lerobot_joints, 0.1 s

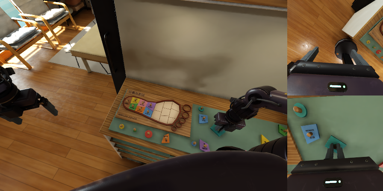R joints 91 105 -125 113 -58 -13 -55, 251 -470 32, 0 -1 -100, -50 -87 0, 10. L joints 136 55 -136 115 -74 20 142, 435 287 256, 0 0 -100, 0 -100 0, 110. Torso joints 798. Base. Camera 124 -22 679, 56 -17 -81, -29 -96 0
{"right_j1.pos": 90.7, "right_j2.pos": 104.8, "right_j3.pos": -125.0, "right_j4.pos": 113.3, "right_j5.pos": -57.7, "right_j6.pos": -13.5, "right_j7.pos": -55.3, "right_grip.pos": 9, "left_j1.pos": 135.8, "left_j2.pos": 54.8, "left_j3.pos": -135.6, "left_j4.pos": 114.6, "left_j5.pos": -74.5, "left_j6.pos": 19.7, "left_j7.pos": 142.3, "left_grip.pos": 100, "t1.pos": 798.3, "forward.pos": 0.0, "left.pos": 0.0, "turn_left.pos": 0.0}

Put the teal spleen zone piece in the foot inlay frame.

{"right_j1.pos": 91.0, "right_j2.pos": 106.7, "right_j3.pos": -121.9, "right_j4.pos": 115.1, "right_j5.pos": -61.2, "right_j6.pos": -13.1, "right_j7.pos": -54.6, "right_grip.pos": 0, "left_j1.pos": 135.8, "left_j2.pos": 54.9, "left_j3.pos": -135.6, "left_j4.pos": 114.7, "left_j5.pos": -74.5, "left_j6.pos": 19.7, "left_j7.pos": 142.3, "left_grip.pos": 100, "t1.pos": 798.3, "forward.pos": 0.0, "left.pos": -0.1, "turn_left.pos": 0.0}
